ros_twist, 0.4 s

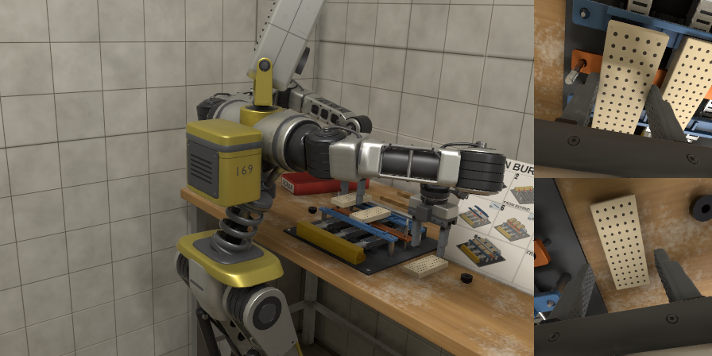R 357 -284 57, 0 0 -100, 0 -100 0, 65. L 388 10 94, 0 0 -100, 0 -100 0, 49. Base. Camera -728 -1009 602, 59 75 -29, 79 -61 3

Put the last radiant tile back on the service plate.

right_twist: {linear: {x: -0.001, y: -0.002, z: -0.006}, angular: {x: 0.00, y: 0.00, z: 0.00}}
right_gripper: {position: 0.065}
left_twist: {linear: {x: -0.001, y: -0.001, z: -0.008}, angular: {x: 0.00, y: 0.00, z: 0.00}}
left_gripper: {position: 0.039}
cmd_vel: {linear: {x: 0.000, y: 0.000}, angular: {z: 0.000}}
